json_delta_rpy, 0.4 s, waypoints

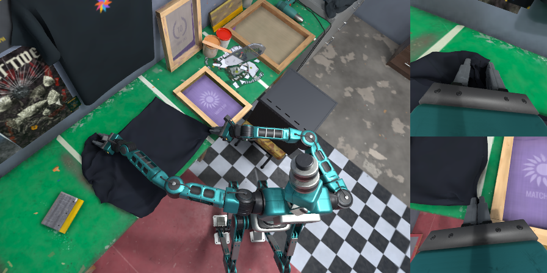R 452 308 65, 33 66 -67, 89 -45 0, 6. L 416 896 25, 43 79 -44, 88 -48 -1, 37. Camera -128 555 1319, 39 -15 -91, -5 -99 14

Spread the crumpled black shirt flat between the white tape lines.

{"right": {"position": {"x": -0.5, "y": -0.8, "z": 0.3}}, "left": {"position": {"x": -0.9, "y": -9.8, "z": 30.0}, "rotation": {"roll": -0.1, "pitch": 0.1, "yaw": 0.0}}}
